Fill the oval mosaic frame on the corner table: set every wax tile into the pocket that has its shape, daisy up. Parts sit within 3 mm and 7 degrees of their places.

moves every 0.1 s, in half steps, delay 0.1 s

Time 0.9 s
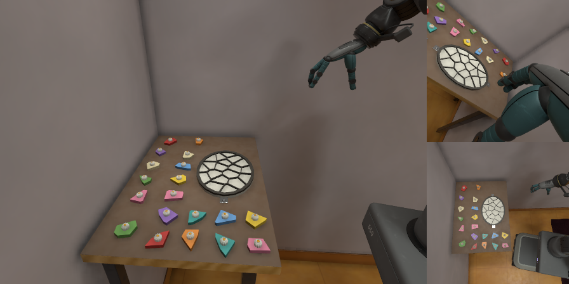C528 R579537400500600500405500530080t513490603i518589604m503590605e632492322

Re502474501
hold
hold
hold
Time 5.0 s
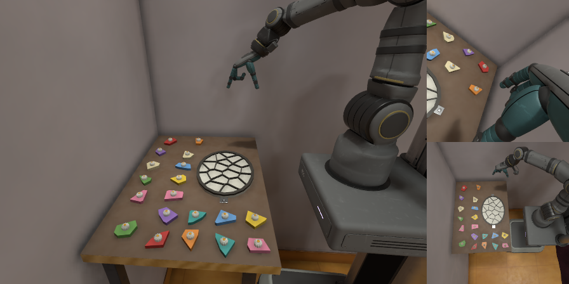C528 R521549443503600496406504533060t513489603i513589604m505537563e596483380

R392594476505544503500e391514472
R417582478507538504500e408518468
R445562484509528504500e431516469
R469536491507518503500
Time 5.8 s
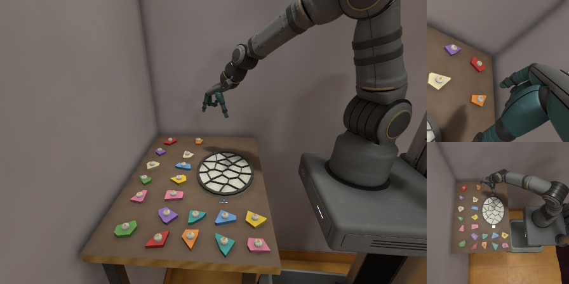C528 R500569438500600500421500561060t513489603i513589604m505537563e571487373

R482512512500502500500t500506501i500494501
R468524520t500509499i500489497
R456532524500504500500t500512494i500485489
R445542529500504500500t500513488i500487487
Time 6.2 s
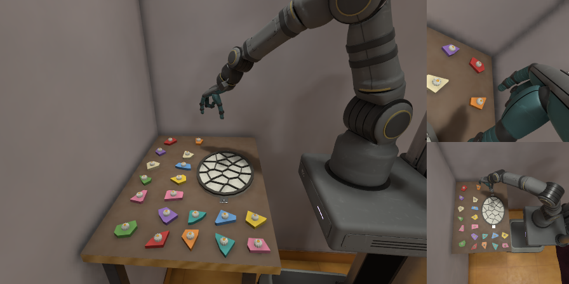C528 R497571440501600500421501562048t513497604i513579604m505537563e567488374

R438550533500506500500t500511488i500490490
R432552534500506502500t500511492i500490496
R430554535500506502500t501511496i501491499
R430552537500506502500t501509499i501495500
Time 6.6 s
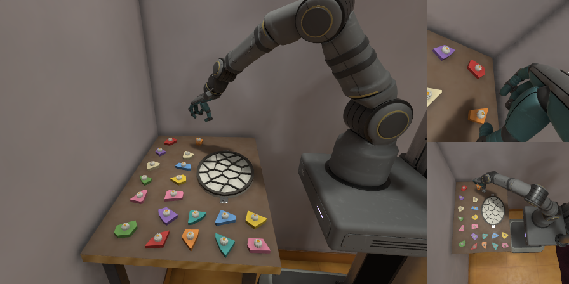C528 R484581446501600500424501565023t513513591i514563592m505537563e550499378

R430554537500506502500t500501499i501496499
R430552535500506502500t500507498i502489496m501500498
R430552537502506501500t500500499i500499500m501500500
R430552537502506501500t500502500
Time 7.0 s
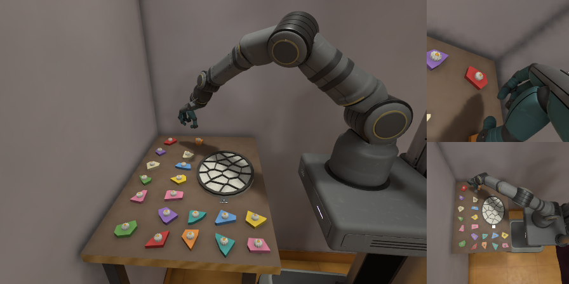C528 R471591453500600500427501568013t514520590i515554590m505537561e539512383

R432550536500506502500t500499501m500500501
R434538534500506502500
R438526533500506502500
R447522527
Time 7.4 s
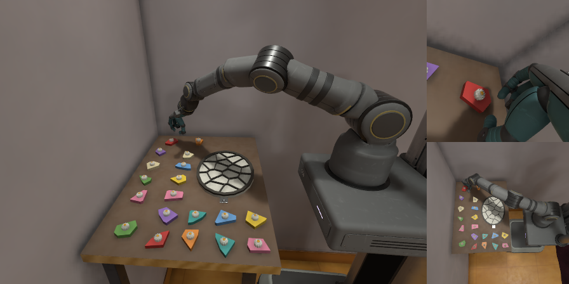C528 R461598458500600500429500570016t514519591i514559591m505537562e534525388

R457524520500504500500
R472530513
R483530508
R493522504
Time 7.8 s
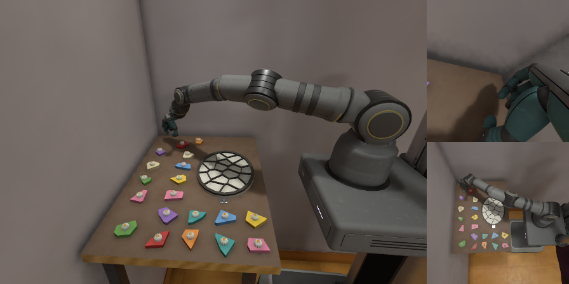C528 R454603462501600499431501572016t514519591i514559591m505537562e532538395

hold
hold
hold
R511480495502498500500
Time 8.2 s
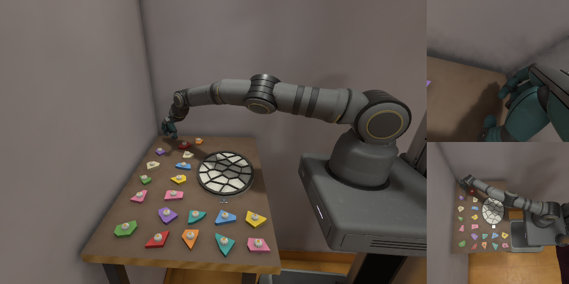C528 R453605462500600500431501572016t514519591i514559591m505537562e532541396

R524462486502494500500
R547458471504488499500
R564468458504484499500e518392445
R569490453504484499500
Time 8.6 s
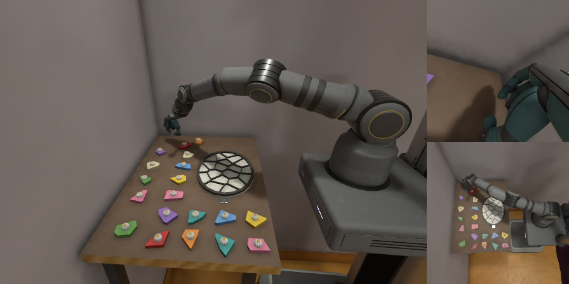C528 R458600459500600501427499569016t514519591i514559591m505537562e532532391

R560506457504486499500
R542522470501490498500
R527528482501494498500
R513522493
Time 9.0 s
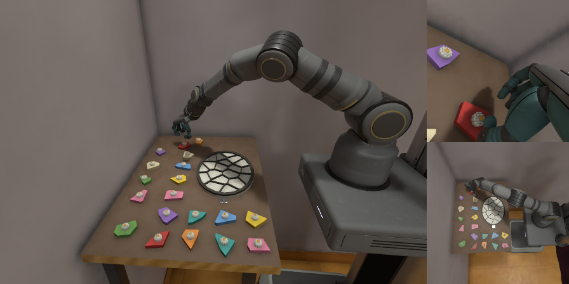C528 R468601452500600504422498562016t514519591i514559591m505537562e537517386

hold
hold
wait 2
R501506504496500501500
R501512506492500502500
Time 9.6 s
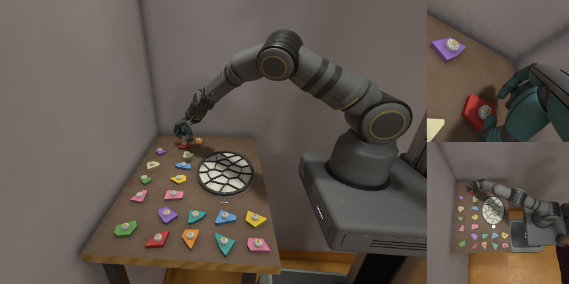C528 R469603451501600504422498562016t514519591i514559591m505537562e537517386

R501512506492500502500
R501506504
hold
hold
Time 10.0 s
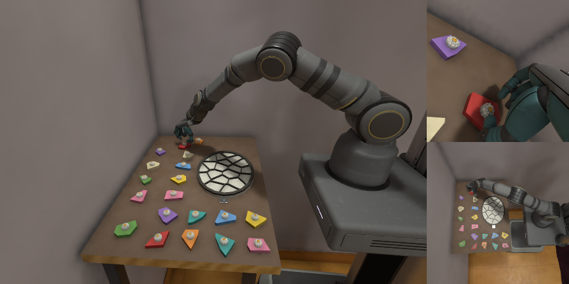C528 R469605452500600500422500562016t514519591i514559591m505537562e538518389

R500514500t501503500i500497500
R500526500t501505500i500495500
R500524500
R500512500i500495500
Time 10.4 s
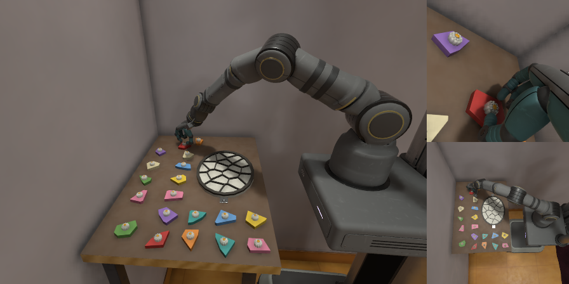C528 R469608452500600500422500562011t514523591i514555592m505537562e537519390

Rt500502500i501495500
Rt500502500i501495500
Rt500502500i501495500
R500498500t500500499i500499499
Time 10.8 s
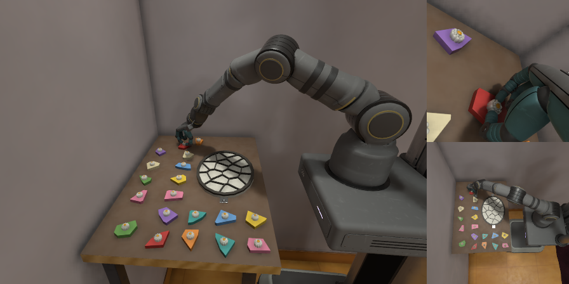C528 R469609452500600500422500562007t514524591i515551592m505537562e537519391

R500490500i500499499m500500498
R502480500t500503499i500497499m500500497
R508466490500494500500
R519456475500486500500m500500497
R534452453500474500500
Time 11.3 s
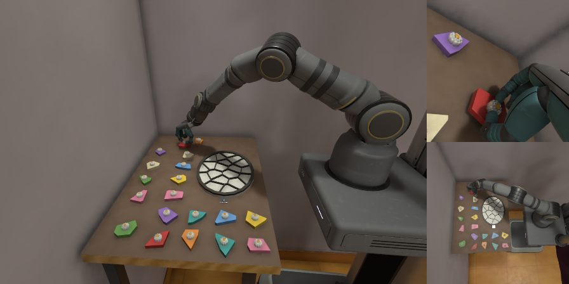C528 R470605451500600500420500560006t514524591i515550592m505537560e539515390

R548460433500464498500
R563474416498454499500m500500499
R572488401498446499500e592430532
R576494394500442500500e594442532
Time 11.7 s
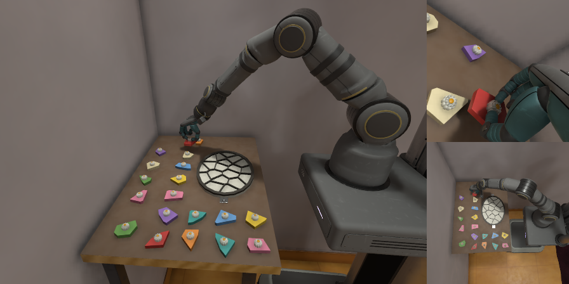C528 R478599441500600500411500545006t514524591i515550592m506537558e549504392

R577498390500440500500e583454520
R577500390500440500500e571462504
R577500390498440500500
R579502389498440500500
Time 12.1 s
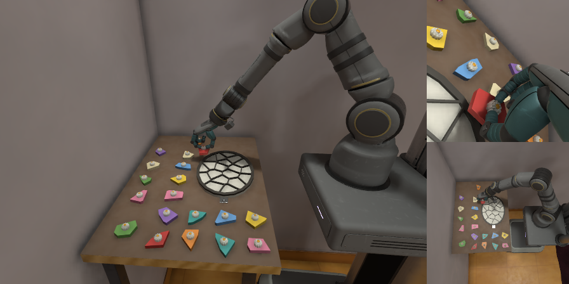C528 R491598422500600501401500510006t514524591i515550592m506537557e565494396

R579502389498440499500
R576504394498442499500
R571504399498446499500
R561508416498454499500
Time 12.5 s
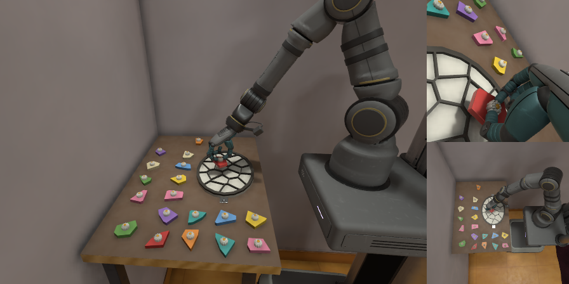C528 R505598402500600501404500474006t514524591i515550592m506537557e573489391

R546514434498464499500
R531524456498476499500
R518528473498486499500
R507522488
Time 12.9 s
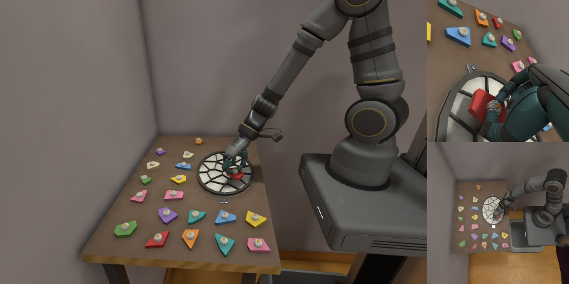C528 R515600390500600500413500451006t514524591i515550592m506537557e575488389

hold
hold
R500500502500500500500
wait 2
R498502500500496500500
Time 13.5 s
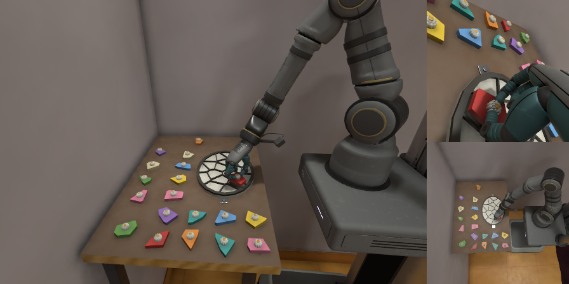C528 R516603388500600500414500449006t514524591i515550592m506537557e573489391

R498504500500494500500
R498510500500494500500
R498512500
R498514500
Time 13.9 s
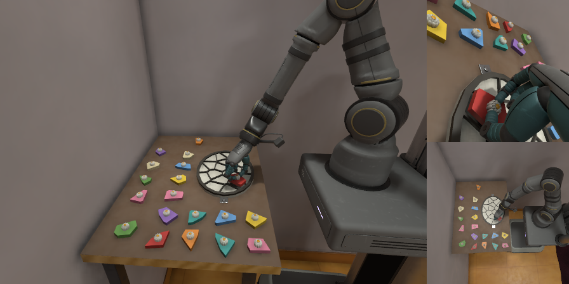C528 R516604388500600500416500446006t514524591i515550592m506537557e572490392

R500512500
R500508500
hold
hold
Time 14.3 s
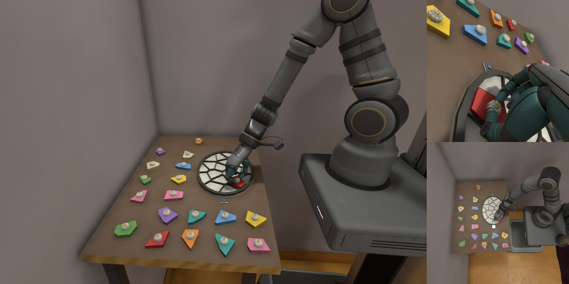C528 R516606388500600500416500446006t514524591i515550592m506537557e571490393

hold
Rt500501499i500499499
R498502500t500501500i500499500
Rt500499500i500501500
R498500500t500498500i500502500
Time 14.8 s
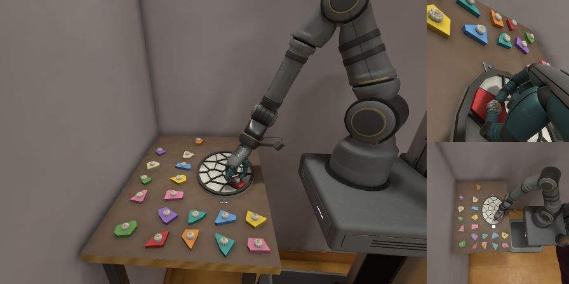C528 R516607388500600500416500446006t514524591i515551592m506537557e571491394

R500492500t500497500i500503500
R500482498t500496501i500503500
R497466488500496500500t499494500i499508499m500500502
R494454473500490500500t499497499m500500503
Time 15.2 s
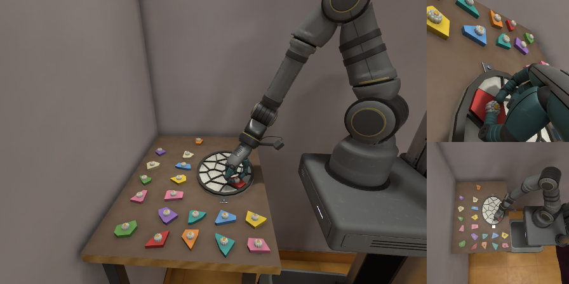C528 R516605388500600500416500446012t514521591i515554592m506537557e572489391

R486460448500482500500t500499499i499505499m500500504
R480474423500474500500
R475490399500468500500
R471496385500464500500m500500501
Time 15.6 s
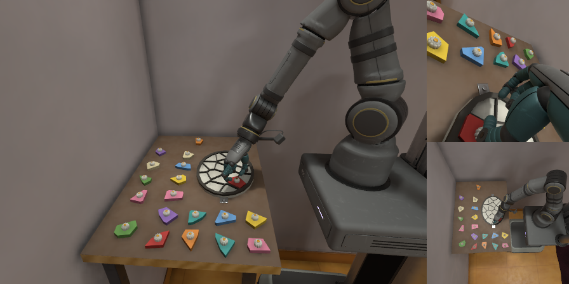C528 R513599377500600500423500436017t514518590i514560591m506537561e574487385

R470500378500460500500
R469500376498460500500
R470502378498460500500
R471506385498464500500
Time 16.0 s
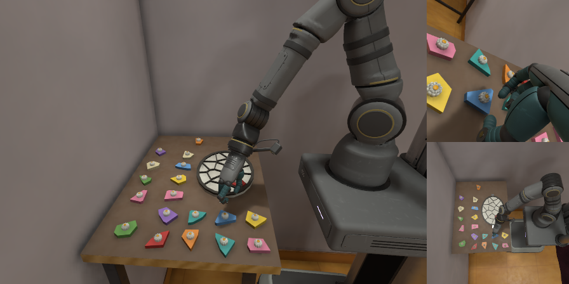C528 R509599358500600501438501421017t514519590i514560591m506537562e569489384

R475514403500470500500
R480522424500476500500
R487528452500484500500
R492530473498490500500
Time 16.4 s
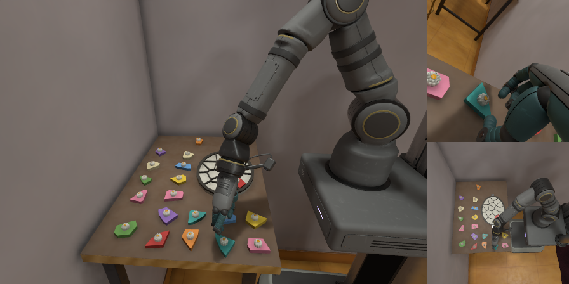C528 R504602338501600501456501410017t514519590i514560591m506537562e557494381

R495522489
hold
hold
hold
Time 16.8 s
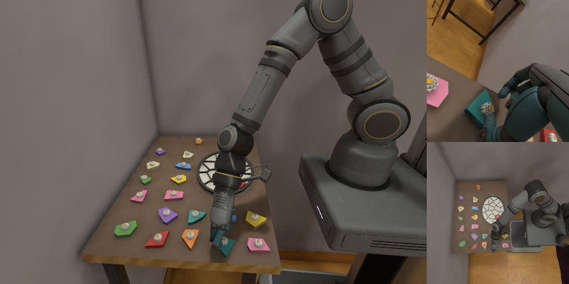C528 R504605336501600500459500409017t514519590i514560591m506537562e554496382

hold
hold
hold
R499498502
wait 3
R502514500500500502500t500505500i500495500
R502526500
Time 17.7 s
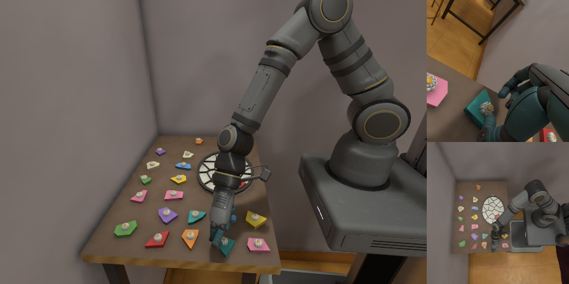C528 R503605336500600500459500409017t514519590i514560591m506537562e554496382

R502524501
Ri500495500
Rt500501500
Rt500502500i500495500
